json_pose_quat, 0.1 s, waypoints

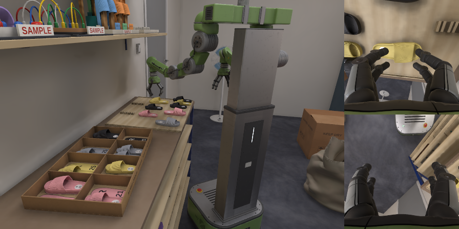R 358 -158 162, -1 0 -100, 0 100 0, 126, tips 18 -74 147, 18 74 147, -18 74 147, -18 -74 147. L 609 302 85, -6 -8 -99, 56 82 -10, 57, tips 19 37 146, 18 -36 146, -18 -37 147, -18 36 147. Base. Camera -1034 896 575, 85 -38 -36, -41 -91 1
{"right": {"position": [0.358, -0.158, 0.162], "rotation": [0.003, 0.000, -1.000, -0.001], "gripper": 0.126, "thumb": [0.018, -0.074, 0.147], "index": [0.018, 0.074, 0.147], "middle": [-0.018, 0.074, 0.147], "ring": [-0.018, -0.074, 0.147]}, "left": {"position": [0.609, 0.302, 0.085], "rotation": [0.017, -0.296, -0.954, 0.048], "gripper": 0.057, "thumb": [0.019, 0.037, 0.146], "index": [0.018, -0.036, 0.146], "middle": [-0.018, -0.037, 0.147], "ring": [-0.018, 0.036, 0.147]}, "base": [0.000, 0.000, 0.000]}

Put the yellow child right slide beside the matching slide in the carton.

{"right": {"position": [0.355, -0.156, 0.163], "rotation": [0.000, 0.000, -1.000, 0.000]}, "left": {"position": [0.606, 0.303, 0.086], "rotation": [0.015, -0.295, -0.954, 0.049], "thumb": [0.019, 0.036, 0.146], "middle": [-0.018, -0.035, 0.146]}, "base": [0.006, -0.004, 0.000]}
